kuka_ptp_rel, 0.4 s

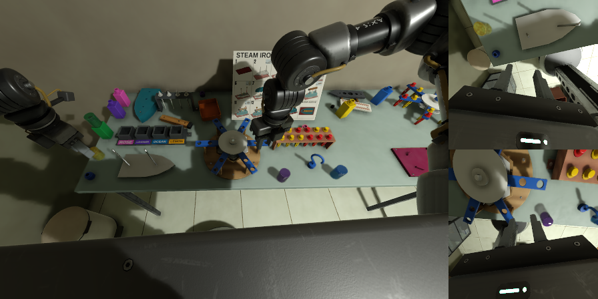R joints 108 23 -111 125 -70 6 -6, 425 -161 987, 0 0 -100, 27 -96 0, 30. L joints 126 59 -126 126 -77 12 -56, 410 400 1033, 0 0 -100, -48 -87 0, 44. Torso joints 765. Base. Camera 121 -4 1447, 54 -4 -84, -7 -100 0

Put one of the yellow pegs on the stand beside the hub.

R: PTP_REL {A1 -3.28, A2 8.19, A3 -5.08, A4 -11.70, A5 1.41, A6 -1.62, A7 -18.13}
L: PTP_REL {A1 -0.22, A2 -0.02, A3 -0.08, A4 -0.32, A5 0.12, A6 -0.10, A7 -0.30}
